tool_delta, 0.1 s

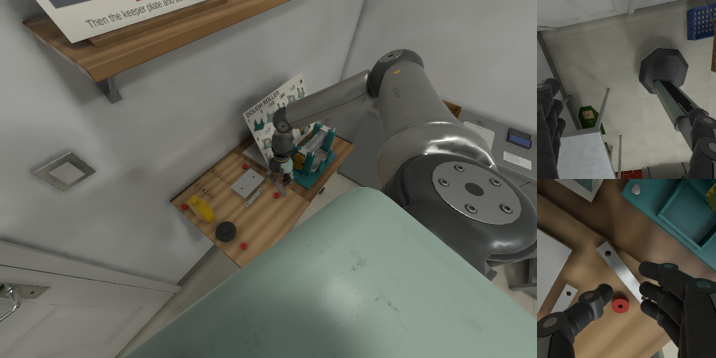R 49 699 463, 0 100 0, 100 0 1, 26, tips 0 -23 145, 23 21 147, 0 21 147, -23 22 147. L -521 190 -151, 2 100 1, 81 -2 59, 126, tips 0 76 145, 23 -74 147, 0 -74 147, -23 -74 147. Base. Head -36 56. Camera 767, 0 83 55, 100 0 0

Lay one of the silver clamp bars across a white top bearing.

R500499502500501464501t500500500i500500500m500501500r500500500 L500500500500500500500 E501500
